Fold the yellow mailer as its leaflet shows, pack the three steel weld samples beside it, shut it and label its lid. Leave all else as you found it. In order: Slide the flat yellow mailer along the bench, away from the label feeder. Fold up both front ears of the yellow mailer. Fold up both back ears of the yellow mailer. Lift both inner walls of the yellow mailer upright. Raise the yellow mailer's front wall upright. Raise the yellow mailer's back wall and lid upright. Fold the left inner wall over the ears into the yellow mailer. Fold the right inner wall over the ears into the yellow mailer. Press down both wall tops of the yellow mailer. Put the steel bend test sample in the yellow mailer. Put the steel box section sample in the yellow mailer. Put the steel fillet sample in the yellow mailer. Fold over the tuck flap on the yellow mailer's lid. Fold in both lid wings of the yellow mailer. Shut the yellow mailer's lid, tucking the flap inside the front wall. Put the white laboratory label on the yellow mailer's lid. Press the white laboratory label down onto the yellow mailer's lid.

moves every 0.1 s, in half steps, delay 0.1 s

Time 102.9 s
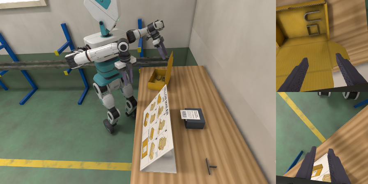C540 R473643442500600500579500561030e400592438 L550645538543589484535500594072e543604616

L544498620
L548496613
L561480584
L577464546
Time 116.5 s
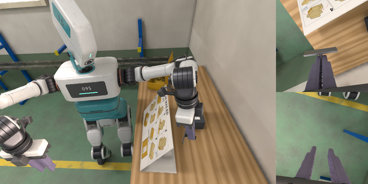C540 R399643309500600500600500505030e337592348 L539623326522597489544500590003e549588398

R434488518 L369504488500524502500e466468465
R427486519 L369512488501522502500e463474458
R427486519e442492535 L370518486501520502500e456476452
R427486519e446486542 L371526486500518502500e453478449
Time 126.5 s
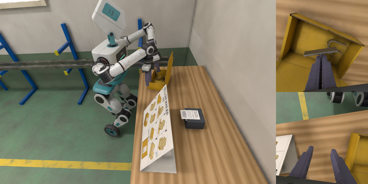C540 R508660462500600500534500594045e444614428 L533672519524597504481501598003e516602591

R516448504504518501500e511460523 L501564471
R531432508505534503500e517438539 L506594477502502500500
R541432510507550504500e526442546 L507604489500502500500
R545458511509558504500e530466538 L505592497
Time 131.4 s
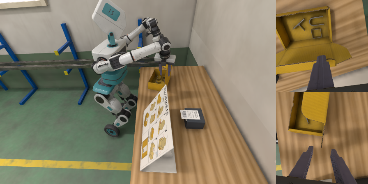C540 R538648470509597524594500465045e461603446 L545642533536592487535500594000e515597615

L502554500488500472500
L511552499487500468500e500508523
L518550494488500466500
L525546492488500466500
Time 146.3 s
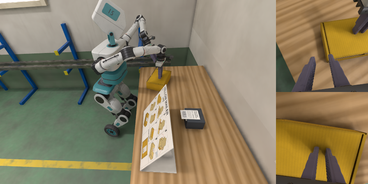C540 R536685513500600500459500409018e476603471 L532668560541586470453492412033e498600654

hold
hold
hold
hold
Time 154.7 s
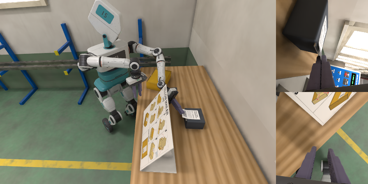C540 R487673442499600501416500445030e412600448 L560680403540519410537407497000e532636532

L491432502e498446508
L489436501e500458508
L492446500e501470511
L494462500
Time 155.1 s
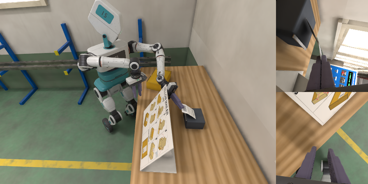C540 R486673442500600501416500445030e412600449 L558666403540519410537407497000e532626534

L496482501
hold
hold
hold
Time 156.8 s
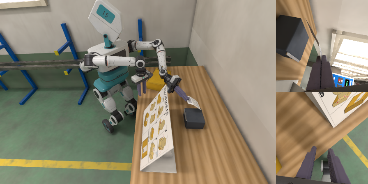C540 R497673449500600501422500438030e423600448 L571661418548519415537407500000e534623546

B500500571
L501500502 B500500573
B500500572
L500500500 B500500568
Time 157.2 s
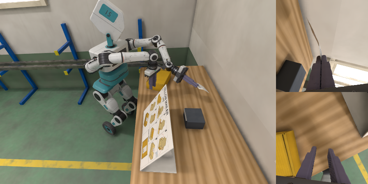C540 R518673468499600500437500423030e445600452 L596661453565519426536407508000e533623571

R500500500 B500500561
L499500498 B500500552
B500500540
L499500498 B500500527
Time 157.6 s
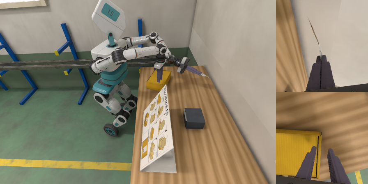C540 R532673488499600500452500412030e464600459 L612661488577519440534407515000e528623592

R499500498 L499500496 B500500512
L500500494
L499500496
hold
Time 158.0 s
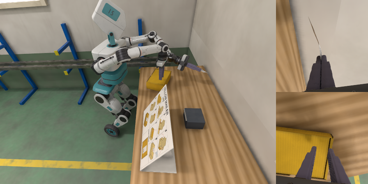C540 R535673494499600500457500410030e469600461 L615661497580519444534407516000e526623597

R500500500
hold
hold
hold
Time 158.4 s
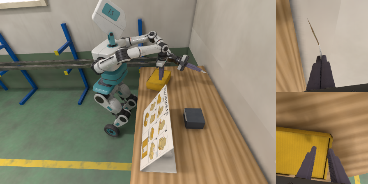C540 R535673493499600500457500410030e468600460 L615661497580519444534407516000e526623597

L469500507500508500500
L434500514500518500500
L406496522500528500500
L389496524500534500500e495492602
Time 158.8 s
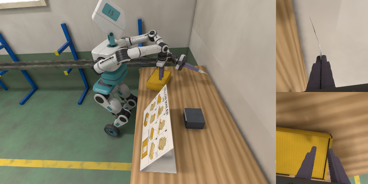C540 R535673493499600500457500410030e468600460 L608661498577519439534407514000e527622603

L378496525500538500500e489496602
L376500527500538500500
L375498528500538500500
L373498528500538500500
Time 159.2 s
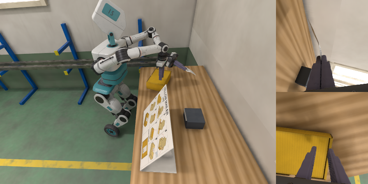C540 R535673493499600500457500410030e468600460 L583661504559519422537407505000e525622625

L373498528500538500500
L373498528500538500500
L373498530500538500500
L373498530500538500500
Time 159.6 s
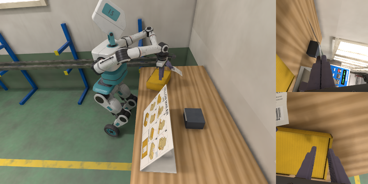C540 R535673493499600500457500410030e468600460 L556660510536520409537407495000e519626643

L373506528500538502500
L381514522500536502500
L417528502500524500500
L457540483
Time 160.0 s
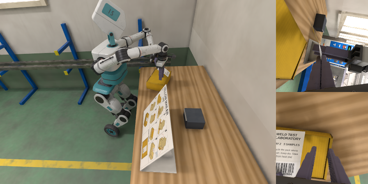C540 R535673493499600500457500410030e468600460 L530661516511519403535407485000e512633654

L481540485500504500500
R503500505 L490532498
R517502537500498500500 L493528504
R534508568500496498500 L490528506
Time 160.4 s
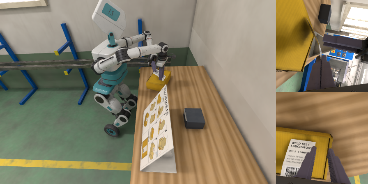C540 R535673494499600500457500410030e469600461 L524669514507519402534407484000e514640653

R535522573 L488530507
R525532556 L488532507
R513538530 L489532503
R506540510 L493528502
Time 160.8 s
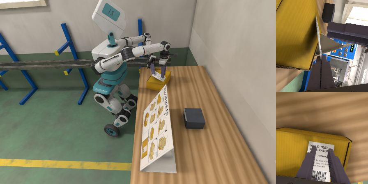C540 R542677507500600500458500409030e476605472 L521676515506519402534407484000e513646654

R500536500
R500528498 L502500500500500500515
R500516500 L502494500
R500508500
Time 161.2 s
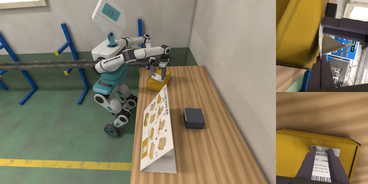C540 R542684509500600501458500409030e477608472 L520679515506519402534407484000e512649654

hold
hold
hold
R500508500500500500500 L500500502
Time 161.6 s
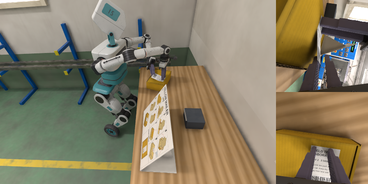C540 R542684509500600500458500409030e477607472 L521679515507519402534407484015e512649654

L498496516
L499492535
L498488551
L501488560
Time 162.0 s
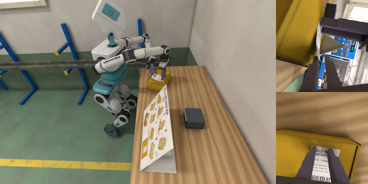C540 R542684509501600500458500409030e477607472 L520678519507519402534407484015e509648658

L517498554
L531508539
L526524521
L511534507
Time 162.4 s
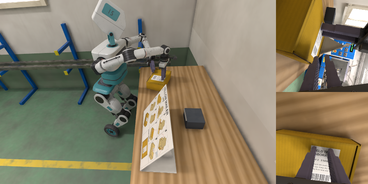C540 R542684509501600500458500409030e477607472 L523677530507519402534407484015e499649667

R493506502 L502524499
R486504507
R470506513
R458506520
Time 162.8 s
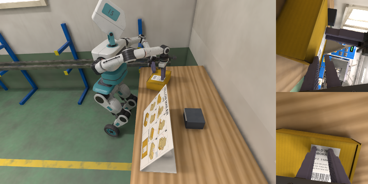C540 R541684509501600500458500409030e477607471 L524681531506519402533407484014e498653668

R449506524
R446506526e482474491
R447506524
R451506523
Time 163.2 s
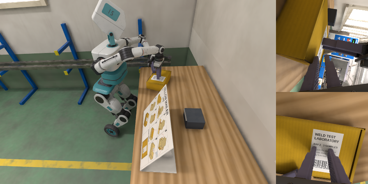C540 R531685514501600500458500409030e473602468 L524681531506519402533407484014e498653668

R460506519
R472506514
hold
R495504503
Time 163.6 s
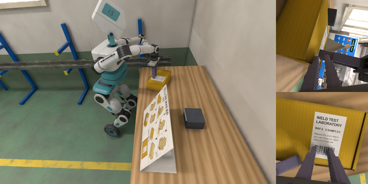C540 R523685517502600499458500409030e470598467 L524681531506519402533407484014e498653668

hold
hold
R500484500501500502500 L502490499
R500460498501500502540 L504470499502500500540e501482504
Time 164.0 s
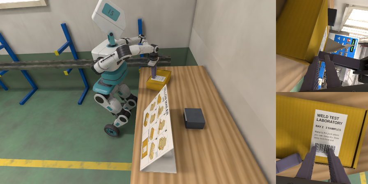C540 R522685518501600500458500409030e470598467 L524680531506519402533407484014e498653668

R504440491 L509442504504500501540e500462506
R504432484 L511426513508500502540e498444508
R504432474 L517418513514502501540e498452508
R506436458 L534422511524502502538e515462491
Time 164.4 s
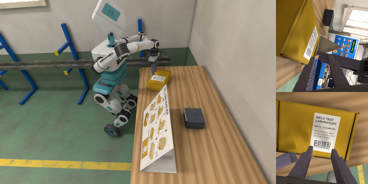C540 R523672515500600500458500409058e467594467 L526667533506523403534408480043e498645669

R507440446 L549430510532498502500e529464474
R510438436 L544444507526498502500e529470474
R508438434 L528464505516498502500e519476482
R507452448 L514482503508500500500
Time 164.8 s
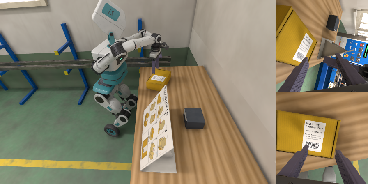C540 R524658503500600501458501409070e462592462 L535654535506542409535414463070e502638665

R504470468
R501486486
hold
hold
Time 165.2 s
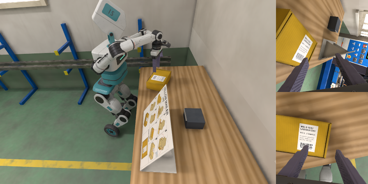C540 R525652497500600500458500409070e460591460 L536652535506544410535415460070e504636664

hold
hold
hold
L499502498
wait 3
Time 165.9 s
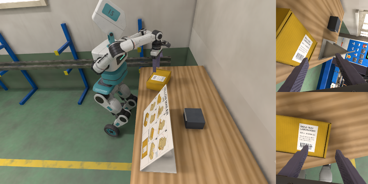C540 R525653497500600500458500409070e460591460 L536653535506544410535415461070e504636664

hold
hold
hold
hold
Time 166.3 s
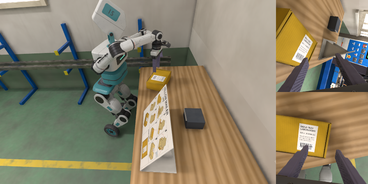C540 R525653497500600500458500409070e460591460 L536653535506544410535415461070e504636664

hold
hold
hold
hold
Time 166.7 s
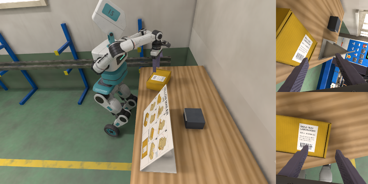C540 R525653497500600500458500409070e460591460 L536653535506544410535415461070e504636664

done
